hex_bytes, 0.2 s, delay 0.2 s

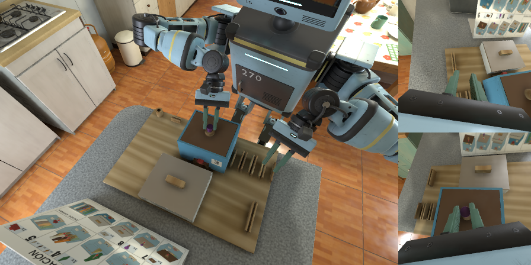R 27 556 390, -9 78 -62, -99 1 14, 23. L 202 531 233, -46 74 -49, -73 0 69, 26. Base. Camera 743, -2 84 55, 100 2 0

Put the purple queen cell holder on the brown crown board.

7DE80082E800800800D58800800800800800800C3F800800800
